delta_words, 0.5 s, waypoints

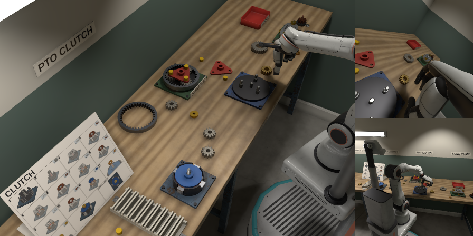R 453 1164 1404, -1 100 2, 21 -1 98, 27, tips 23 32 155, 23 100 157, 9 61 105, -14 57 94, -30 56 84. Base. Camera 1275, 0 73 68, 100 0 0

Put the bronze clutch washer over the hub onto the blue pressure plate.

R right 119 down 2 away 163 tipaway 1 cw 23 tipright 1 open 1t500500500i500500500m500500500r500500500l500500499 B500500500
